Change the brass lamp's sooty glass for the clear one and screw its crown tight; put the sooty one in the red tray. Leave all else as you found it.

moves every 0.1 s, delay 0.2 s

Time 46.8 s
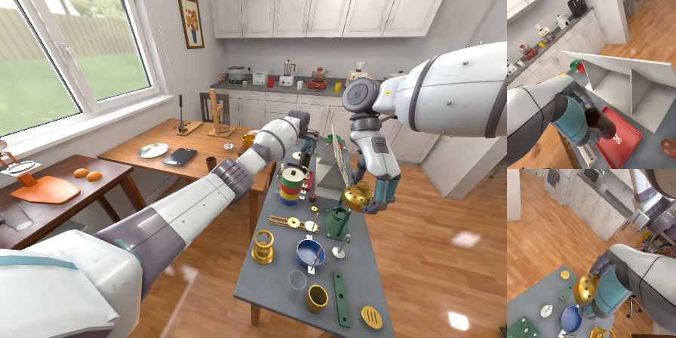C536 R577581340500600500502500400072t524510653i530602655m505603654e622502272 L573624459500600499433499425048t521476653i530407655m506408655e483583353

hold
hold
hold
L500506500500499500500
L500512500
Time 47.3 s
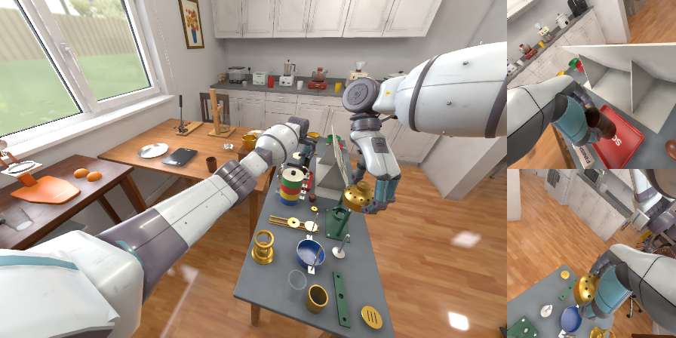C536 R577581340500600500502500400072t524510653i530602655m505603654e622502273 L573629460500600500433500425048t521476653i530407655m506408655e486583353

L500522499
L500526500
R500499500 L499525500
L499517500
L500510499
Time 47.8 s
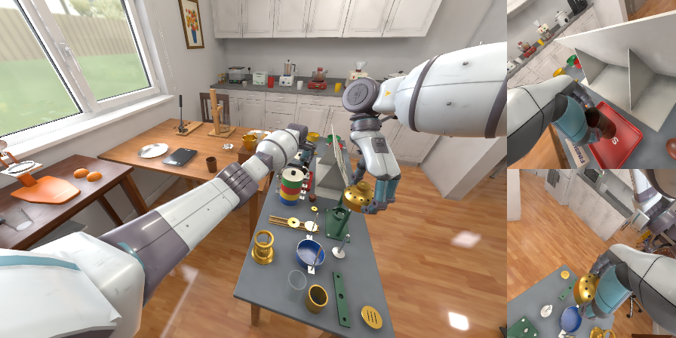C536 R577581340500600500502500400072t524510653i530602655m505603654e622502273 L573639460500600499434499425048t521476653i530407655m506408655e487585351

L500507499t502487498i500510498m500503499
L500505500t500496500i500503500m500501500
L500506500t499500500i500499500m500499500
Lt499500500
Lt499500500i500499500m500498500
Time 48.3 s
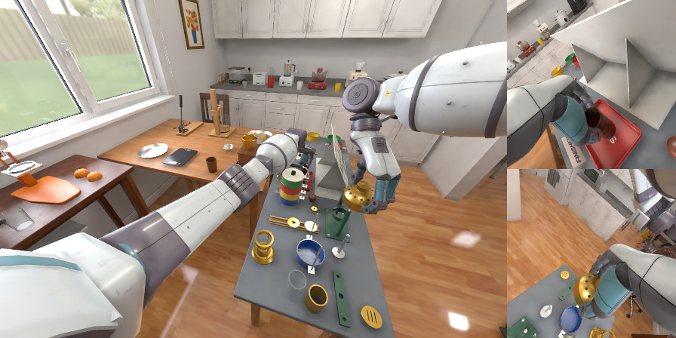C536 R577581340500600500502500400072t524510653i530602655m505603654e623502273 L573642461500600500434500425049t522477653i530407655m506408655e488586351

L500502501i500499500
Lt500503500i500497500m500497500
Lt500507500i500493500m500494500
Lt500510500i500491500m500491500
Lt500507500i500495500
